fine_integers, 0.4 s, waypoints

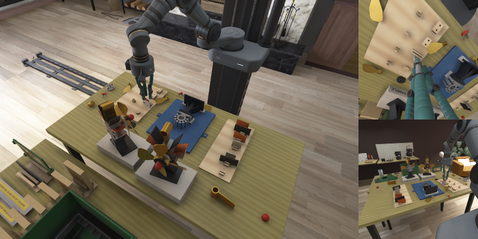R 587 -197 79, 0 0 -100, -98 18 1, 21. Base. Camera 1176 342 745, -59 -35 -73, -52 85 1
58707,-19699,7902,20082,-24156,-100,2084,0,0,0

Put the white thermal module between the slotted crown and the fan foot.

58426,-19663,5606,19719,-24361,-25,2085,0,0,0
